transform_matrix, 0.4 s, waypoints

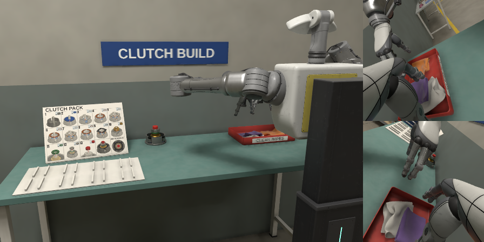R 641 -115 199, 2 0 -100, 22 98 1, 104, tips 9 -10 133, 26 112 135, 7 112 136, -11 43 71. L 559 44 202, 1 0 -100, -30 95 0, 104, tips 9 10 133, 25 -109 136, 7 -113 135, -11 -43 71. Base. Camera -910 776 564, 94 -23 -25, -23 -97 0
right matrix: -0.976 0.218 0.016 0.641 0.218 0.976 0.002 -0.115 -0.015 0.006 -1.000 0.199; gripper: 0.104; thumb: 0.009 -0.010 0.133; index: 0.026 0.112 0.135; middle: 0.007 0.112 0.136; ring: -0.011 0.043 0.071
left matrix: -0.954 -0.300 0.009 0.559 -0.300 0.954 0.000 0.044 -0.009 -0.002 -1.000 0.202; gripper: 0.104; thumb: 0.009 0.010 0.133; index: 0.025 -0.109 0.136; middle: 0.007 -0.113 0.135; ring: -0.011 -0.043 0.071
base: 0.000 0.000 0.000

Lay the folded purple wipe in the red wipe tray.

right matrix: -0.939 0.344 0.000 0.595 0.344 0.939 -0.002 -0.134 0.000 -0.002 -1.000 0.199; middle: 0.007 0.113 0.136; ring: -0.011 0.044 0.072
left matrix: -0.893 -0.451 0.003 0.527 -0.451 0.893 -0.001 0.083 -0.002 -0.002 -1.000 0.202; index: 0.025 -0.113 0.135; ring: -0.011 -0.044 0.071
